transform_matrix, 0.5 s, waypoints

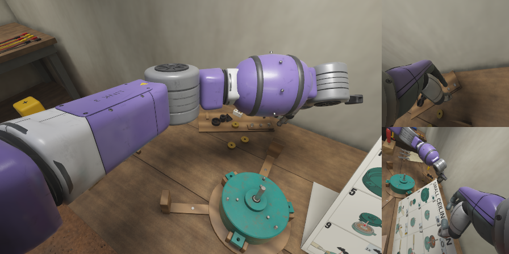R 463 -332 322, 0 0 -100, 61 79 0, 16, tips 17 25 106, 17 69 108, 6 44 74, -10 40 66. L 648 32 97, 2 2 -100, -84 -54 -2, 9, tips 15 -29 124, 15 -64 125, 6 -44 74, -10 -40 66. Base. Head 32 47. Camera 161 43 492, 58 36 -73, 53 -85 0
right matrix: -0.792 0.610 0.004 0.463 0.610 0.792 0.001 -0.332 -0.002 0.003 -1.000 0.322; gripper: 0.016; thumb: 0.017 0.025 0.106; index: 0.017 0.069 0.108; middle: 0.006 0.044 0.074; ring: -0.010 0.040 0.066
left matrix: 0.541 -0.841 0.016 0.648 -0.841 -0.541 0.020 0.032 -0.008 -0.024 -1.000 0.097; gripper: 0.009; thumb: 0.015 -0.029 0.124; index: 0.015 -0.064 0.125; middle: 0.006 -0.044 0.074; ring: -0.010 -0.040 0.066
base: 0.000 0.000 0.000
head: 0.564 0.819

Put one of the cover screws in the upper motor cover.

right matrix: -0.792 0.610 0.003 0.463 0.610 0.792 0.002 -0.332 -0.002 0.004 -1.000 0.322; middle: 0.006 0.043 0.074
left matrix: 0.542 -0.839 0.039 0.690 -0.840 -0.542 0.024 0.049 0.001 -0.045 -0.999 0.044; gripper: 0.010; thumb: 0.015 -0.028 0.124; middle: 0.006 -0.043 0.074
